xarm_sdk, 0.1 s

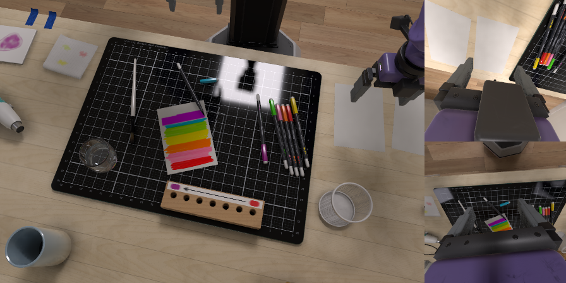R 384 -175 955, 0 0 -100, 0 100 0, 94. L 542 243 884, 0 0 -100, 0 -100 0, 94. Base. Camera 901 -81 1499, -34 -5 -94, -9 100 -2
right.set_servo_cartesian([384.1, -175.4, 955.1, -180.0, 0.1, -179.9])
right.set_gripper_position(850)
left.set_servo_cartesian([542.5, 243.2, 884.5, 180.0, -0.1, 0.0])
left.set_gripper_position(850)
base.move(0.0, 0.0, 0.0)

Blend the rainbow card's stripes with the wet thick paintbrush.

right.set_servo_cartesian([385.2, -175.6, 954.5, -180.0, 0.0, -179.9])
left.set_servo_cartesian([543.7, 242.7, 883.7, 180.0, 0.0, 0.0])
base.move(25.1, -0.4, -1.8)
